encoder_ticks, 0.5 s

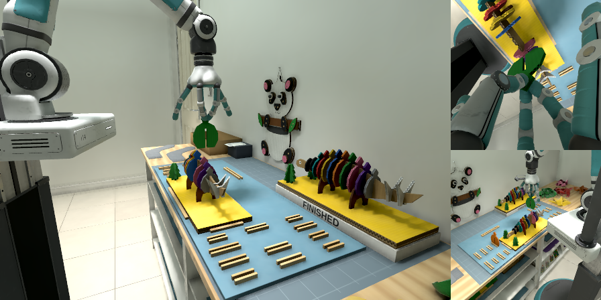R joints -15 6 121 0 53 89, 469 110 304, 1 -1 -100, 28 -96 1, 3, tips 0 -8 146, 96 -31 142, 6 8 147, -6 8 146, -89 -29 145. Torso joints 750. Base. Camera 435 -670 371, 12 97 -22, 99 -13 -1
1877,2113,3422,2043,2655,3059,3,0,-8,146,96,-31,142,6,8,147,-6,8,146,-89,-29,145,750,0,0,2048

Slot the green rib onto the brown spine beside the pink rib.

1854,2147,3468,2049,2578,3079,8,0,13,131,96,-31,142,-6,-9,133,7,-10,131,-89,-29,145,750,0,0,2048
